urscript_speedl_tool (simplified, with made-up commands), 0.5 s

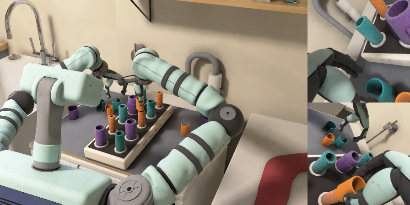R -52 579 1009, 1 100 0, -15 0 99, 24, tips 13 21 104, 18 58 105, 3 59 105. L -155 656 1195, 0 100 1, -87 0 -49, 49, tips 13 -9 105, 18 -70 106, 4 -70 105. Base. Camera 1591, 0 50 86, 100 1 0

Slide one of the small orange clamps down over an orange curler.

right: speedl(in_tool([0.000, 0.000, 0.000, 0.00, 0.00, 0.00]), a=5)
right: rq_move(224)
right: set_thumb([0.000, -0.011, 0.004])
right: set_index([0.000, 0.007, 0.002])
right: set_middle([0.001, 0.003, 0.001])
left: speedl(in_tool([0.000, 0.000, 0.010, 0.00, 0.00, 0.00]), a=5)
left: rq_move(102)
left: set_thumb([0.000, 0.000, 0.000])
left: set_index([0.000, 0.000, 0.000])
left: set_middle([0.000, 0.000, 0.000])
set_base([0.000, 0.000, 0.000])
